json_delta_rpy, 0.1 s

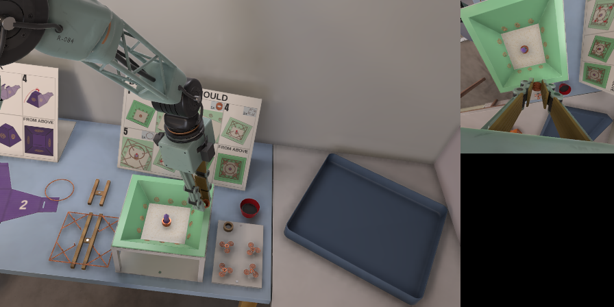R 584 -467 185, -6 -21 -98, 94 -34 2, 22. Camera -108 -509 1126, 68 -2 -73, 9 -99 10

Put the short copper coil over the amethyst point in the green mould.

{"arm": {"position": {"x": -3.0, "y": 14.0, "z": -0.7}, "rotation": {"roll": -3.8, "pitch": 1.4, "yaw": 0.3}, "grip": 0.11}}
